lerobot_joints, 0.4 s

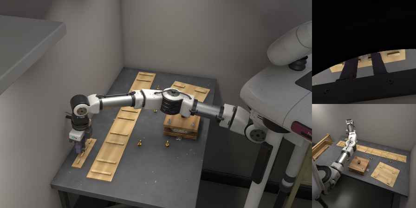R joints -28 98 -88 42 90 -91 34, 717 536 25, 9 8 -99, 58 -82 -1, 26. Torso joints 518. Base. Camera -222 960 987, 60 -53 -60, -66 -75 1
{"j1.pos": -27.6, "j2.pos": 97.7, "j3.pos": -87.6, "j4.pos": 41.8, "j5.pos": 90.0, "j6.pos": -91.4, "j7.pos": 34.4, "grip.pos": 24, "t1.pos": 518.0, "forward.pos": 0.0, "left.pos": 0.0, "turn_left.pos": 0.0}

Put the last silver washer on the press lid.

{"j1.pos": -27.4, "j2.pos": 97.1, "j3.pos": -87.7, "j4.pos": 42.3, "j5.pos": 89.6, "j6.pos": -90.8, "j7.pos": 34.7, "grip.pos": 24, "t1.pos": 517.9, "forward.pos": 0.0, "left.pos": 0.0, "turn_left.pos": 0.0}
